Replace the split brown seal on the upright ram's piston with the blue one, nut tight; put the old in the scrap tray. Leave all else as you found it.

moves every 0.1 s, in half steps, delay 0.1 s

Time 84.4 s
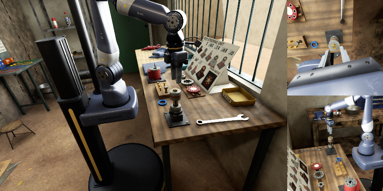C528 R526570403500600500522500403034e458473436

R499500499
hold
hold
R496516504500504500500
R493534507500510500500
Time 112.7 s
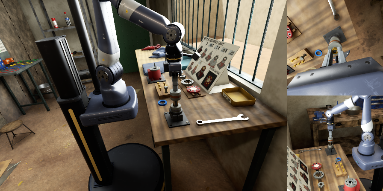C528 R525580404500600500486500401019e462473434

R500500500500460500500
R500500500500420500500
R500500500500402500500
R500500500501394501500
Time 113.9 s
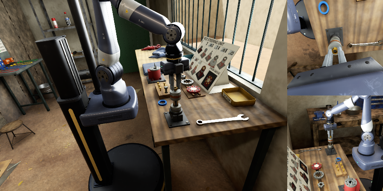C528 R525580404500600500594500534019e462473434

R500498500501390501500
R499498501500390500500
R499496501500388500500
R499496499500390500500
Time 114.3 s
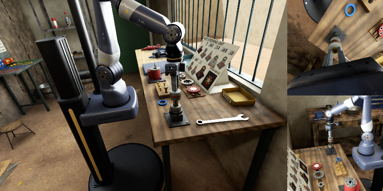C528 R525580404500600500538500593019e462473434

R499496499500390500500
R499496499500390500500
R499496499500390500500
R499496499500390500500
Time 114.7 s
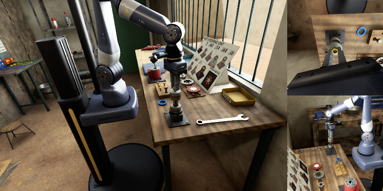C528 R525579404500600500456500590019e462473434

R499496499500392500500
R499496499500392500500
R499496499500398500500
R499496499500408500500
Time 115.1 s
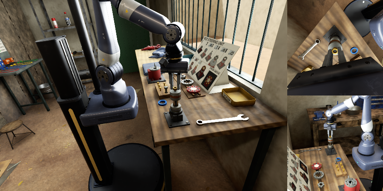C528 R525579404500600500404500529019e462473434

R500498500500446500500
R500500500500480500500
hold
hold
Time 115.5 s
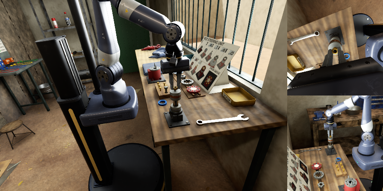C528 R525579404500600500400500495019e461473434

R499498499500502500510
hold
R500500500500500500500
R500500500
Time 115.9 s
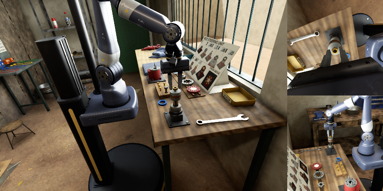C528 R525579404500600500400500496029e461473434

R500500500500508500500
R500500500500546500500
R500500500500586500500
R499500499500606500500
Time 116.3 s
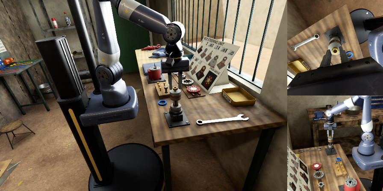C528 R525579404500600500402500519029e461473434

R499500499500612500500
R500500500500610500500
R499502501500610500500
R499502501500608500500
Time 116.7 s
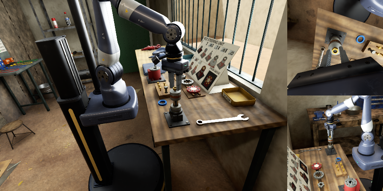C528 R525579404500600500448500585029e461473434

R500500500500612500500
R500500500500610500500
R499500499500602500500
R499500499500564500500
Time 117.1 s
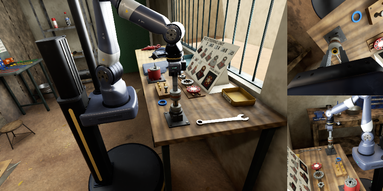C528 R525579404500600500529500596029e462473434

hold
R500500500
R500500500500500500472
hold
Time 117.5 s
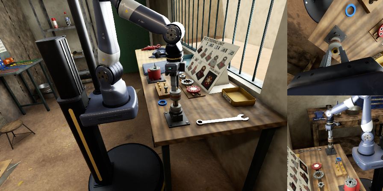C528 R525579404500600500546500589027e462473434

hold
hold
hold
hold
R500498500500454500500
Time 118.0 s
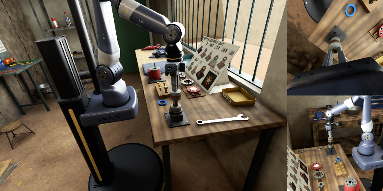C528 R525580404500600500546500589019e462473434

R500498500500406500500
R500498500500392500500
R499498499501392501500
R499498499501390501500
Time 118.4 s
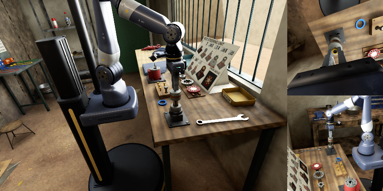C528 R525579404500600500482500598019e462473434

R500498500500392500500
R500498500500392500500
R500498500501390499500
R500498500501390499500
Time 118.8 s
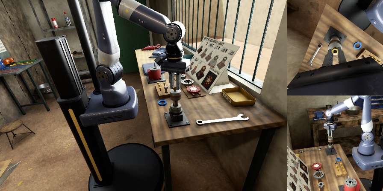C528 R525579404500600500415500553019e462473434

R499498499500398500500
R499498499500436500500
R500500500
hold
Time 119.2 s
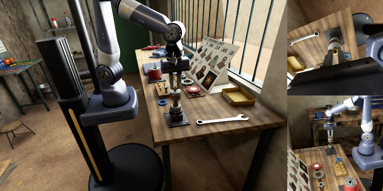C528 R525579404500600500400500495019e461473434

R500500500500500500500
R500498500
R500488500500498500500
R500478503500496500500
R508470515500494500500
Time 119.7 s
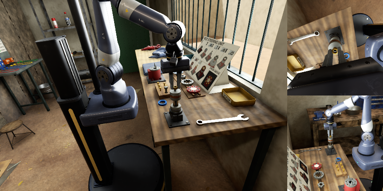C528 R525577404500600500400500494019e460473435

R518468530500494500500
R536480555500494500500
R550500573500492500500
R551526577500492500500
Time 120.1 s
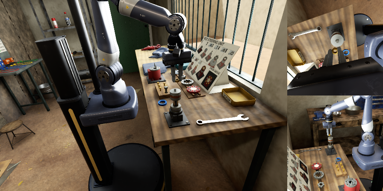C528 R529572411500600500400500490019e460473436

R547548570501492499500
R539568561501492499500
R529582546501494499500
R521594533501494499500
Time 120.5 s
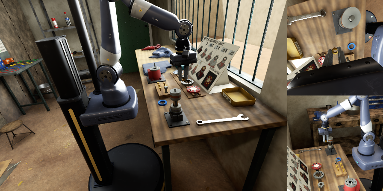C528 R540582427500600499401500484019e471475437

R515600525501492499500
R509600517500492500500
R505598510500494500500
R502584504501494499500
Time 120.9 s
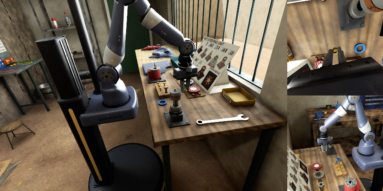C528 R543603433499600500402499479019e487481438

R499566501
R499546499500498500500
R499532499
R499520499
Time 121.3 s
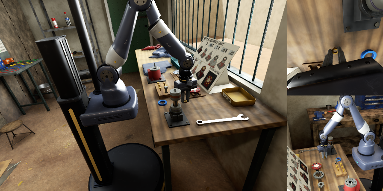C528 R544618433500600500403500476019e499488437

R499512499
R499506499
hold
hold
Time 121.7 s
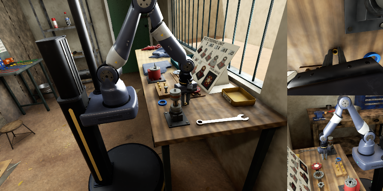C528 R544622433500600500403500475019e502490437

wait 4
R497498500
hold
hold
hold
R500500500500500500512
hold
hold
R499498499
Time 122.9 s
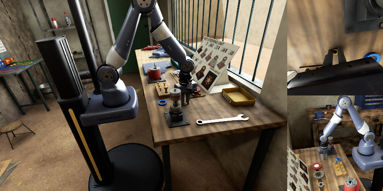C528 R544622433499600500403499475019e502490437

hold
hold
hold
hold
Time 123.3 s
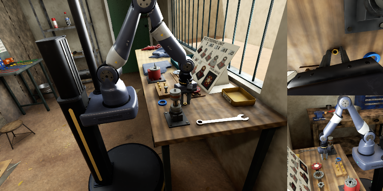C528 R544622433499600500403499475031e502490437

R500492500
R500482500500498500500
R499466499500496500538
R499446499501494499500
R496424496501492499500
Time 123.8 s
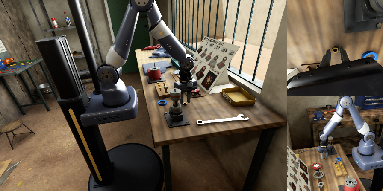C528 R544618433499600500403499474033e499488437

R493406493500492500500
R492396488500494500500
R488396481500494500500
R480398471499494501500
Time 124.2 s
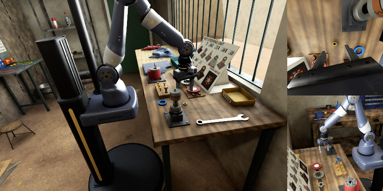C528 R542595431500600500405501468069e479478437

R474406463499494501500
R467420448500492500500
R456436432500492500500
R449460423501494501500
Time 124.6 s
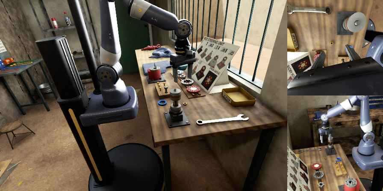C528 R536576421501600500407501463069e463473437

R444490416500494503500
R453518430499494501500
R470542456499494501500
R486550479500492500500
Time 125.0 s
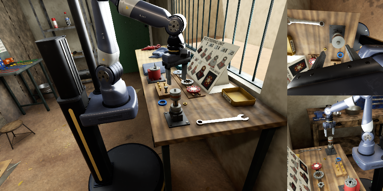C528 R526574407500600501409500459069e459473436

R494540492500492500500
R497524497497494500500
R500518500497496500500
R500512500500498500500
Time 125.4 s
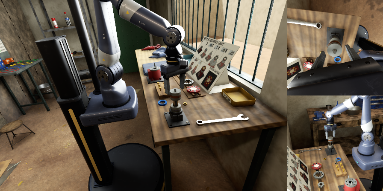C528 R525583404500600500411500454069e464474433

hold
R500500500
R500500500500500500469
hold
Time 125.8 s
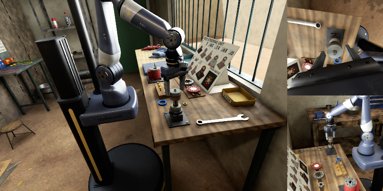C528 R525584404500600500411500454069e464474433

hold
hold
hold
hold
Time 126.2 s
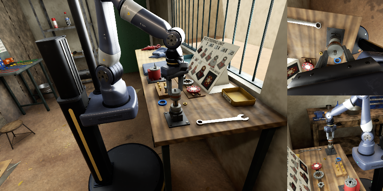C528 R525584404500600500411500454048e464474433

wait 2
R500486500500498500500
R500474500
R499460499500496500500
R501454501500496500500
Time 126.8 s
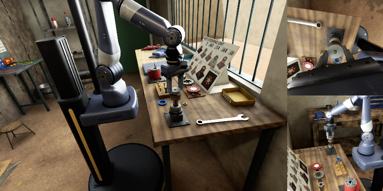C528 R525580404500600500412500452048e462473434

R525452512500496500500
R552458521500494500500
R575480528500494500500
R588504535501496499500
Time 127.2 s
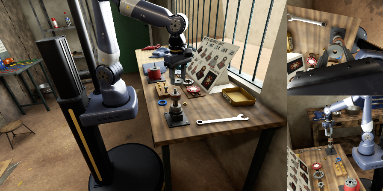C528 R532571407500600500414499449048e465474434

R589528536501496499500
R581546534500494500500
R569564528500494500500
R556578522501496499500
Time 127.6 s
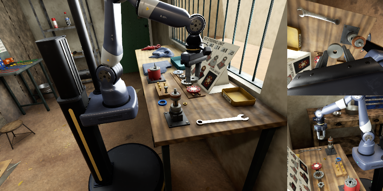C528 R549577414499600500416499446048e478478433

R542590517500496497500
R527596512500494497500
R517602508
R510596504500496500500
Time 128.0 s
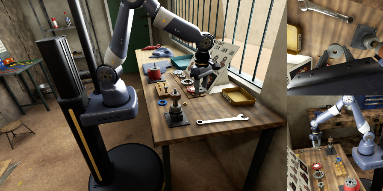C528 R560599418500600500418500443048e498488431

R506584503500496500500
R501568501
R497546500500498497500
R496530499
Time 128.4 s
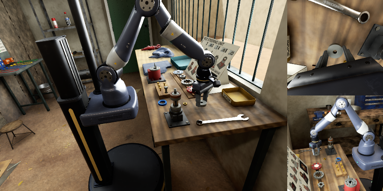C528 R561615419499600500419499441048e506494430

R499518499500500500500
R499512499
hold
R497500500
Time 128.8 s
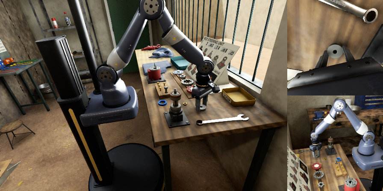C528 R561621419500600500420500440048e509497429

hold
hold
R497500500500500500511
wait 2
R500500500
